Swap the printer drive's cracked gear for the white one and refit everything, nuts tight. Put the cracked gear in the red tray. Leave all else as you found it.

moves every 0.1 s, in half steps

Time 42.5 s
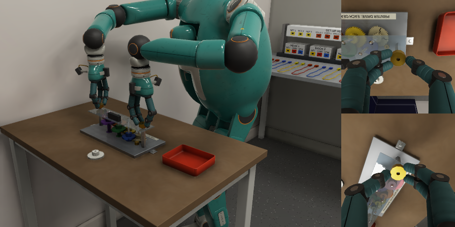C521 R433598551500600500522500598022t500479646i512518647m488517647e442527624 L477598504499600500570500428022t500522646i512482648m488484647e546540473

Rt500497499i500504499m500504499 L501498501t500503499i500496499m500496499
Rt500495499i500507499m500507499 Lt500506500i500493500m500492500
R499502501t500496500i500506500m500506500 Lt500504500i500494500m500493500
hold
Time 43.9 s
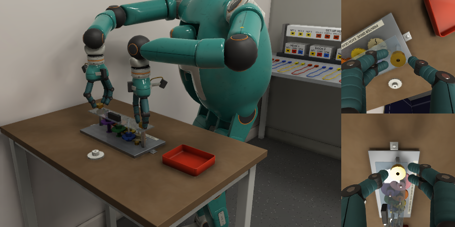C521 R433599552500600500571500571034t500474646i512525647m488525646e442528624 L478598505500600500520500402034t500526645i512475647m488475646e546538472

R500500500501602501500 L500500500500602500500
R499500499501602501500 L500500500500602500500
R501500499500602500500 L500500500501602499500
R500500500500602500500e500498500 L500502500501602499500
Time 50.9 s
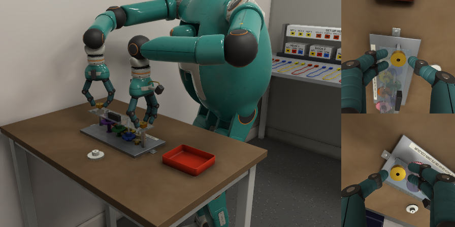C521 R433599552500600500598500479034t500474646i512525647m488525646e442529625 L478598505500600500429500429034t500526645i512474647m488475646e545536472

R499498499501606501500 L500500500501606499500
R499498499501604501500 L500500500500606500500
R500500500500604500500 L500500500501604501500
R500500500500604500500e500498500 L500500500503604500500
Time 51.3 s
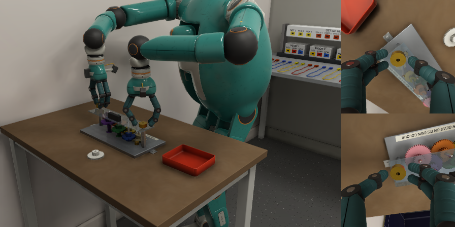C521 R433599552500600500554500416034t500474646i512525647m488525646e442529625 L478599505500600500400500500034t500526645i512474647m488475646e545534472

R500500500500604500500 L500500500501604499500
R500500500501606501500 L500500500500604500500
R501502501501606501500 L500500500501606501500
R500500500500604500500e500500500 L500500500501606501500
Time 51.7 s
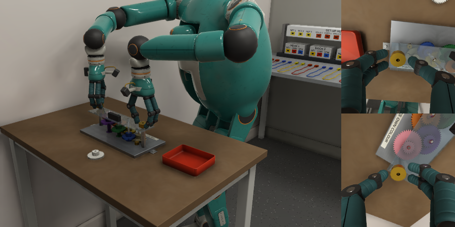C521 R433599551500600500478500402034t500474646i512525647m488525646e442530625 L478599505500600500430500571034t500526645i512474647m488475646e545533471

R500500500500604500500 L500500500500604500500
R500500500500604500500 L500500500500604500500
R500500500500604500500 L500500500501604499500
R500500500501606501500e499500499 L500500500501604499500
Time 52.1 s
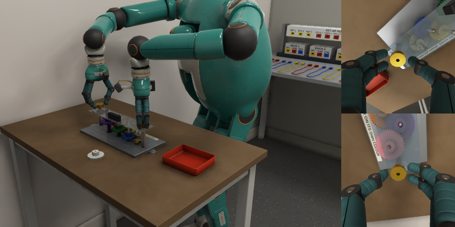C521 R433599552500600500416500446034t500474646i512525647m488525646e442530625 L478599505500600500500500600034t500526645i512474647m488475646e544531471

R500500500501606501500 L500500500501604501500
R500500500500604500500 L500502500501606501500
R500500500500604500500 L500500500500606500500
R500502500500604500500e501500499 L500500500501604499500e496488501
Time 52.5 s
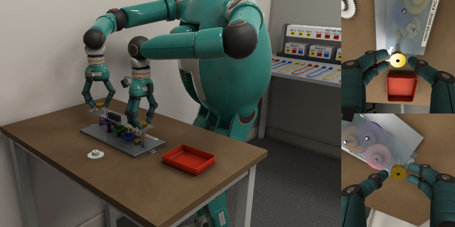C521 R433599552500600500402500522034t500474646i512525647m488525646e442531625 L478599505500600500571500570034t500526645i512474647m488475646e544530471

R500500500500604500500 L500500500501604499500
R499498499500604500500 L499500499500604500500
R500502500501604499500 L500502500500604500500
R500500500501600501500e500502497 L500500500503600500500
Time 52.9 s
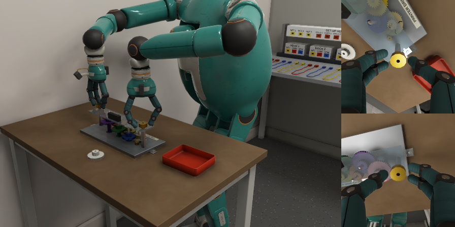C521 R433599551500600500438501578034t500474646i512525647m488525646e442532625 L478599505500600500600500509034t500526645i512474647m488475646e544529471

R500500500501580501500 L500500500501580499500
R500500500500554500500 L500500500500554500500
R500502500500528500500 L500500500500528500500
hold
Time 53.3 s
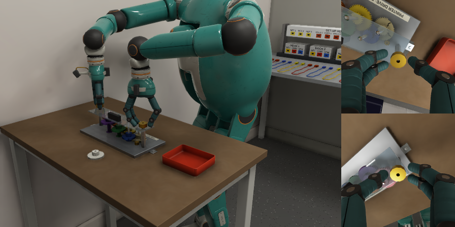C521 R433599551500600500478500597034t500474646i512525647m488525646e442532625 L478599505500600500594500466034t500526645i512474647m488475646e544528471

hold
hold
Rt500505500i500495500m500496500 Lt500495500i500505500m500504500
hold
Rt500505500i500495500m500496500 Lt500495500i500505500
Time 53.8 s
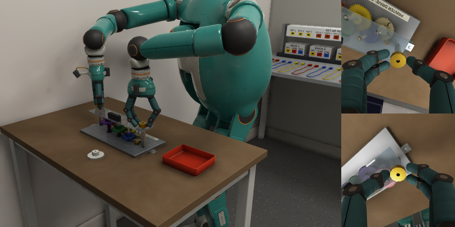C521 R433600551500600500477500597027t500478646i512521647m488522646e442532625 L478599505500600500594500466027t500522645i512478647m488478646e543528471

Rt500505500i500495500m500496500 Lt500495500i500505500m500504500
Rt500501500i500495500m500496500 Lt500501500i500505500m500504500
Rt500499500i500495500m500496500 Lt500501500i500505500
Ri500495500m500496500 Li500505500m500504501
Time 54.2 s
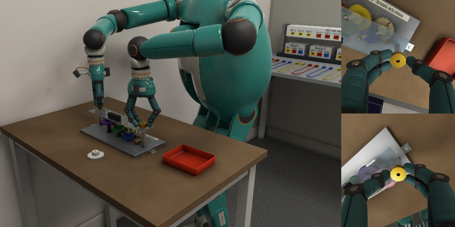C521 R433599551500600500477500597023t500478646i512517647m488519646e442532625 L478599505500600500594500466023t500522646i512482647m488482646e544528471

Rt500505498i500498499m500499499 Li500501500m500504501
Rt500513496i500494497m500495498 Lm500505500
Rt500518494i500490496m500491497 Lt500496499i500504499m500502499
Rt500518493i500489495m500489496 Lt500490497i500509497m500506497
Lt500487495i500511496m500508496
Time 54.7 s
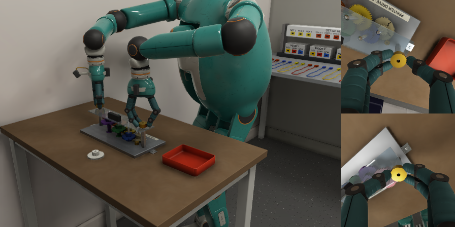C521 R433600551500600500477500597019t500481645i512516646m488518646e442532625 L478599505500600500594500466021t500522646i512484647m488484647e543528471

R501498501500490500500i500488496 L500500500500490500500t500488496
R501498501500472500500t500516494i500489496m500489496 L500500500500472500500t500488496i500511496m500509497
R500498503500448500500 L500500500499448501500
R500498503500420500500e499490499 L500498500499420501500
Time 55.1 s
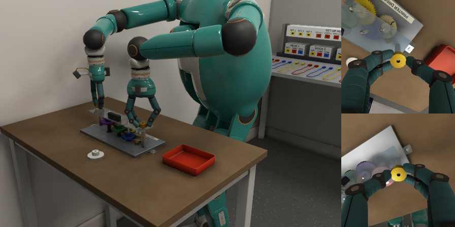C521 R433600551500600500458500591019t500481645i512516646m488517646e442532625 L478599505500600500599500487019t500521645i512485647m488484646e544528471

R500498503500400500500 L500498500500402500500
R499498501500394500500 L500500500500396500500
R499498501499394499500 L500500500499394499500
R499498501499394499500e497492500 L500500500499394499500t500487495i500511496m500510496e500500500
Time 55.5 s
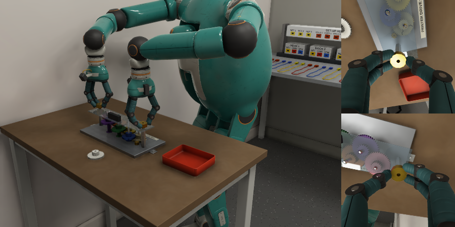C521 R433600551500600500407500536019t500481645i512516646m488517646e442531625 L478599504500600500581500559019t500521645i512485647m488484646e544530471

R499500501500396500500 L501500501499396501500
R499498501500396500500 L501498501499396501500
R499498501500396500500 L500498500500396500500
R499500501499396499500e499494501 L500500500500396500500t500486495i500512496m500512496
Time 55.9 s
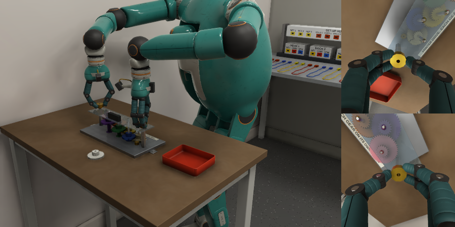C521 R433600551500600501408500460018t500481645i512516646m488517646e442531624 L478599504500600500516500599019t500521645i512485647m488484646e544531471

R499500501499394499500 L501500501499394499500
R500500500499394499500 L501500501499394499500t500484494i500513495m500512495
R500500500499396499500 L500500500499396501500i500514495
R500498500499396501500e500492500 L500500500499396501500
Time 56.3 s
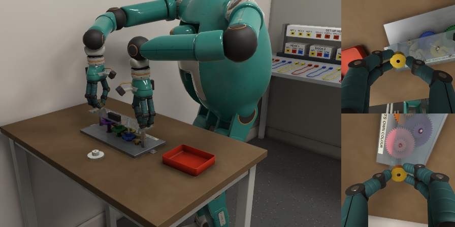C521 R433600552500600500464500407018t500481645i512516646m488517646e442530625 L478599504500600500441500581019t500521645i512485647m488485646e545532471

R500498500499396501500 L500498500500396500500
R500500500499396499500 L500498500500396500500
R500502500499394499500 L500502500499396499500
R500500500500394500500e499494499 L499500501499396499500
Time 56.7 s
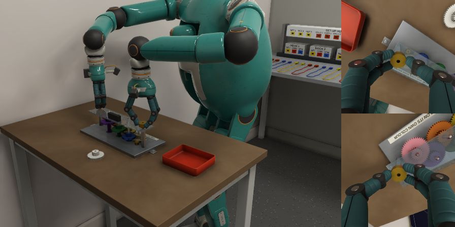C521 R433600552500600500531500405018t500481645i512516646m488517646e442530625 L478599504500600500403500525019t500521645i512485647m488485646e545534472

R500498500500396500500 L501500501499394501500e500502500
R501498499500396500500 L500498500499394501500
R501498499499396499500 L500498500500396500500
R500500500499394499500 L500500500500396500500
